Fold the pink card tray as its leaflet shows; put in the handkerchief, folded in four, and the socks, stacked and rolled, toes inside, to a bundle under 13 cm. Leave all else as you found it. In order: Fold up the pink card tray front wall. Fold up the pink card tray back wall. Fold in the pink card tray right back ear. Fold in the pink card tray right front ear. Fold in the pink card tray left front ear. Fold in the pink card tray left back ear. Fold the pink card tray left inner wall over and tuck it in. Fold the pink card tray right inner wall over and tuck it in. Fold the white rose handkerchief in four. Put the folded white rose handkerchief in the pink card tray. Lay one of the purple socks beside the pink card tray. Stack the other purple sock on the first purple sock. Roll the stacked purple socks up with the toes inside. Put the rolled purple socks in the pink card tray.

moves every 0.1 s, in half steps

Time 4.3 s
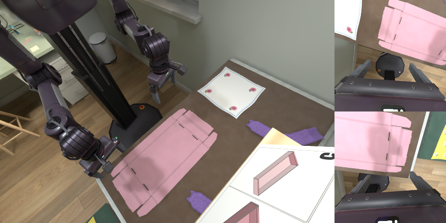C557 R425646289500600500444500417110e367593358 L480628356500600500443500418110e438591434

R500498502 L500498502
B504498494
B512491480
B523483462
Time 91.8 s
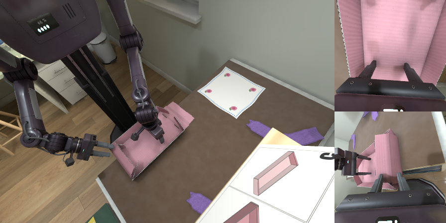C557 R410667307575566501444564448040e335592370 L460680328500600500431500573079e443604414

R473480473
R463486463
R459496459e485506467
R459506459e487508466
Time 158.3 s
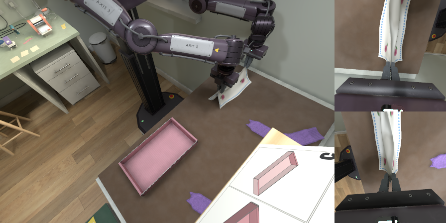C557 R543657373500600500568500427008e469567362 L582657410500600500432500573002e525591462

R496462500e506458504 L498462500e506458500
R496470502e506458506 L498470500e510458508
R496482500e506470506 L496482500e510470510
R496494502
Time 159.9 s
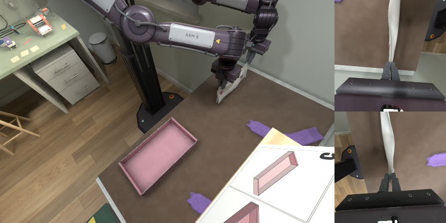C557 R543649373500600500568500427008e469560363 L582650410500600500432500573002e526583464

hold
hold
hold
hold
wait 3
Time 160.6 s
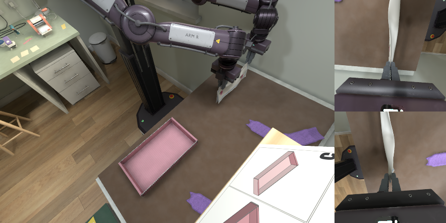C557 R543649373500600500568500427008e469560363 L582650410500600500432500573002e526583464

B500493500
B500479500
L494496498 B500465501
B500454501
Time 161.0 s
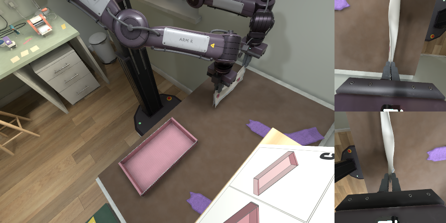C557 R536650366500600500569500427008e463560357 L575650403500600500431500573002e519583458

B500446500
B500444500
B500448500
B500456500
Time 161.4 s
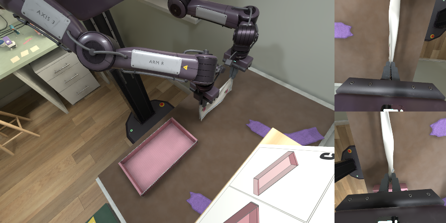C557 R516649348501600501569500427008e445560340 L556649385501600501432500573002e502583442

B500468501
B500482501
hold
hold
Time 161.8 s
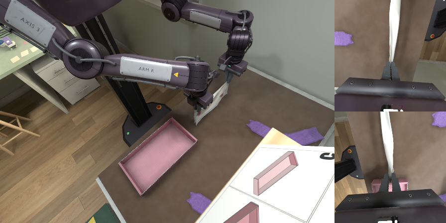C557 R512649344500600501569500427008e439560334 L552650381501600500431500573002e495583436

hold
hold
hold
hold
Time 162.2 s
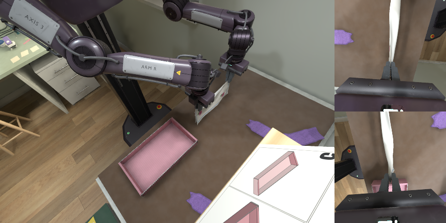C557 R513649345500600500569500427008e439560334 L552650382500600500431500573002e495583436

hold
hold
hold
hold
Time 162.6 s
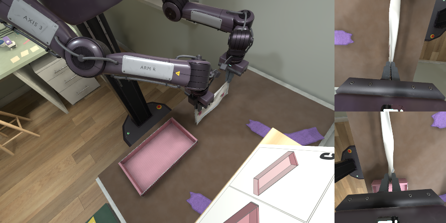C557 R513649345500600500569500427008e439560334 L552650382500600500431500573002e495583436

hold
hold
hold
hold
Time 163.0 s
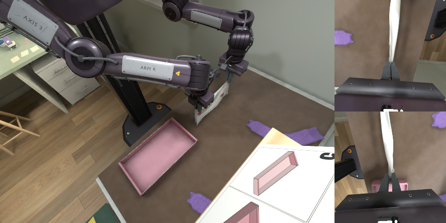C557 R512649345500600500569500427008e439560334 L552650382500600500431500573002e495583436

hold
hold
R502494490494500494500 L504492492494500494500
R509488476488500490500 L511486482488500490500
R513486468486500488500 L515484472486500488500
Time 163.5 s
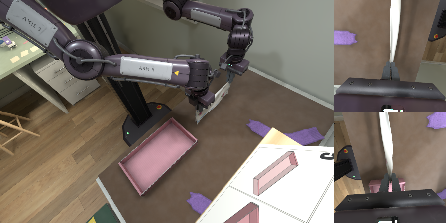C557 R514649343503600497569496427008e437561332 L553649380503600497431504573002e495583439

R517488463486500488500 L517486465486500488500
R515492462486500488500 L517492463486500488500
R513496466486500488500 L515496466486500488500
R505502474488500488500 L507502476488500488500
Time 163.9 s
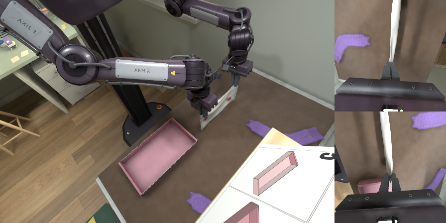C557 R518647335512598487568482429008e435561328 L557647372512598487432517572002e498582443

R497508484490500490500 L497506484488500488500
R484514497490500490500 L484512497488500490500
R476516511490500490500 L476516511490500490500
R467520523490500490500 L471520523490500490500
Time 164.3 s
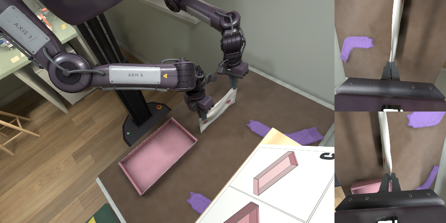C557 R517650333520596479566471431008e429564324 L556650370520596479434529570002e496581453

R465524529490500490500 L467524531488500490500
R465530533488500490500 L465528535488500490500
R465534535486500490500 L465532535488500488500
R463536535488500488500 L465536535486500488500
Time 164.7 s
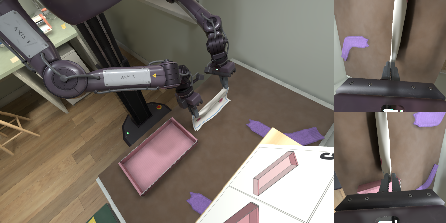C557 R509657340528591469563458434008e422567323 L548657378528591470437541566002e492577468

R463538535488500486500 L465538535486500488500
R463540535486500488500 L465538535486500486500e471488537
R465540535486500488500 L467540537486500486500
R467538533488500488500 L467540537488500486500
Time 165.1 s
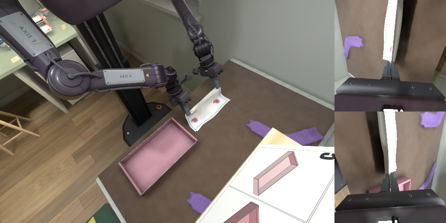C557 R501666349537584461558446439002e422569325 L541666386536584461442553561002e486574477

R467538531488500488500 L467538533488500486500
R469536529486500488500 L471534529486498488500
R471530525486500488500 L473530527486498488500
R475524521488500490500 L477524523488500488500
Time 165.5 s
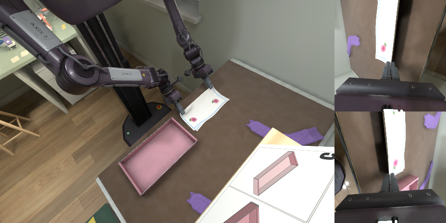C557 R495674355545576453552435445002e424571332 L534674393544576453447565555002e479573480

R481516515490500492500 L481516517490500490500
R490508510494500494500 L490508508
hold
hold
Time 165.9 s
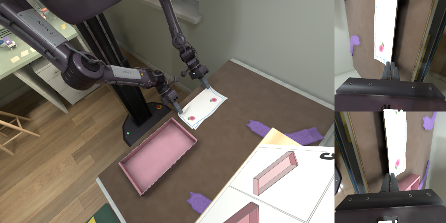C557 R493677357548572449549430448002e425573337 L532677395548572450450569552002e477574480

hold
L498498502
hold
R494498500
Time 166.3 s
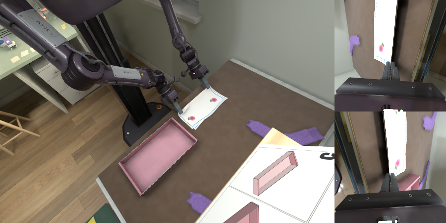C557 R493677357548572449549430448002e425573337 L532677395548572450450569552002e477574480

L498498502
hold
hold
hold
R496498500500500500516 L500500502500500498516
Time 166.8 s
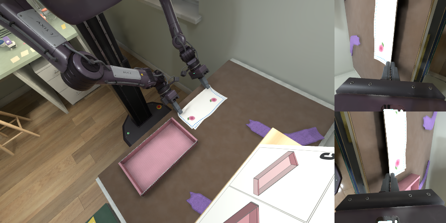C557 R492677357548572449549430448002e425573336 L532677395547572450450569552002e477574480

hold
L498498500
hold
hold
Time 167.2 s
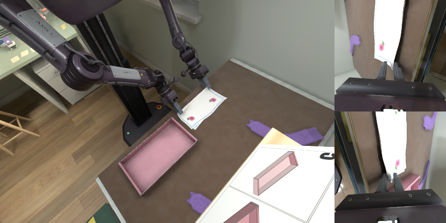C557 R492677357548572449549430448017e425573336 L532677395548572450451570552018e477574480

hold
R494496506 L492498504
R488494514 L486496514
R479492519 L479490519
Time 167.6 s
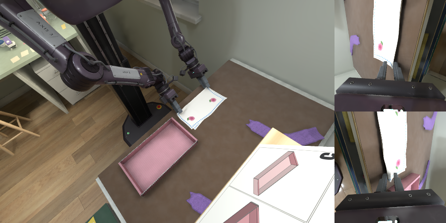C557 R491676358548572449549430448018e425573336 L531677397548572450451569552018e476573481

R473486523 L475484523
R473478519504504500504 L477482521500494504505
R474470511508512498500 L486482514500482510500
R472464499510518496508 L492482506499472516509
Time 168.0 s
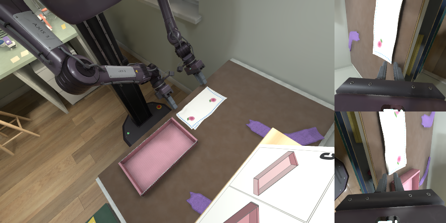C557 R485670363545574450546432442018e423572332 L527673401548575454442567547018e474570485

R466462489512518496500 L492480502501470518500
R457462481512518498512 L490478498501470516514
R451464474512518498500 L490478494499470516500
R449466468512518496509 L488478490499472516504
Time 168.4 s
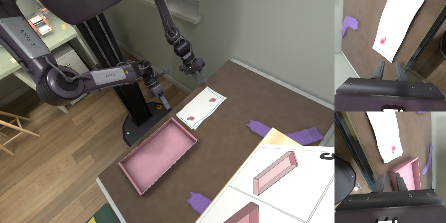C557 R475662358540578451536438430034e415571322 L525668400547581465425557532036e468570485

R445470460512520496500 L488478486501472516500
R441472454512520496504 L489480480501470516505
R440474448512518496500 L491482476499470516500
R440478444512518498504 L491484472499470516505
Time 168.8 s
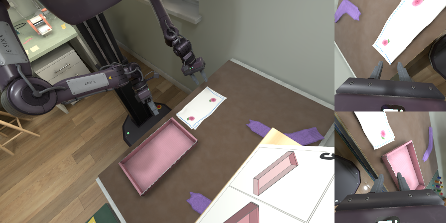C557 R462656347534582454523445420042e403566309 L523664396543587476413547513046e463574480

R440480442512518498500e434466452 L489486470501472516500
R438480438512518498504e429460454 L489488470501472516504
R440482434512518496500e421458461 L491490470501470518500
R442484432512518496504e413458471 L493492468499470518505
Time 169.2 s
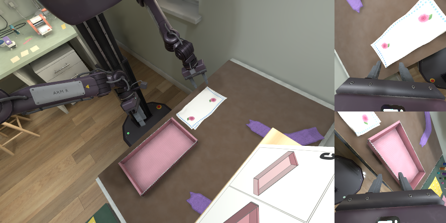C557 R449652333530586458510453412050e387557299 L522662388535593486406535493055e460580470

R442488432512518498500e409460481 L491496466499472516500
R444490430512518498504e408460489 L491498468501470516505
R446490428512518498500e412458497 L493500468501470516500
R448490428512518498504e422456501 L493502470499472516500
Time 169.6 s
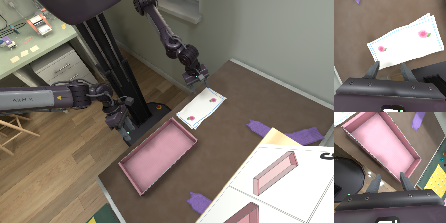C557 R437650316525589462497462408058e366547296 L520662381526596493407523471060e460584458

R452492428512520496500e436456502 L493504472499472516500
R456496429512520496500 L495508474501470518500
R458496429512518498500 L495510474501470518500
R462498431512518498500 L495512478499472516500
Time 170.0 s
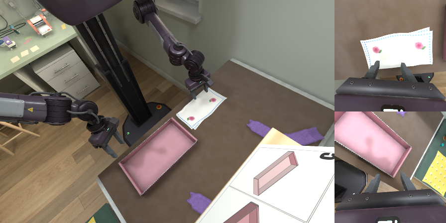C557 R428649302522592467484470406058e354538297 L519663375515599498413513453060e460587446

R468498433512518498500 L495514482499472516500
R472500437512518498503 L496514486499470516500
R474500439512518498500 L496512490499470516500
R478502441512518498500 L496510494500478514500
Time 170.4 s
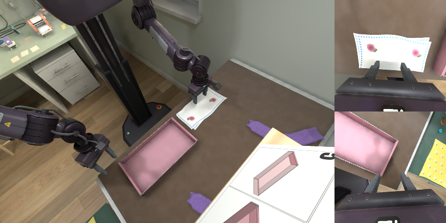C557 R422649287520594473470480407058e349533298 L518667371503600500425502434060e460587435

R484502445512518498500
R488502454512518498500
R489502460512518496500
R495500472508514498500
